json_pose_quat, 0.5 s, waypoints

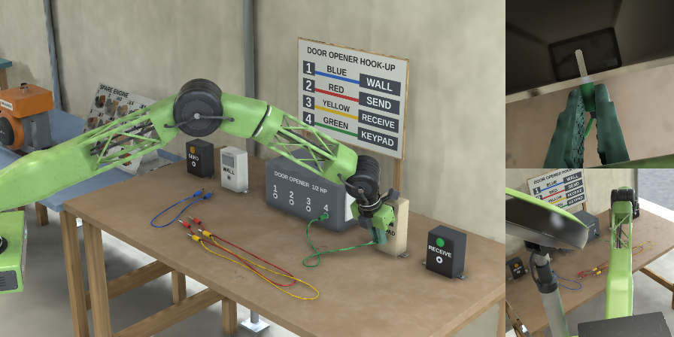R 1155 -195 839, 32 20 -93, 52 -85 0, 12. Base. Camera 387 -2067 1880, 20 90 -38, 98 -22 -2
{"arm": {"position": [1.155, -0.195, 0.839], "rotation": [0.052, -0.945, -0.267, -0.181], "gripper": 0.012}, "base": [0.000, 0.000, 0.000]}

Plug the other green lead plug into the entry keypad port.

{"arm": {"position": [1.161, -0.191, 0.838], "rotation": [0.052, -0.945, -0.266, -0.184], "gripper": 0.000}}
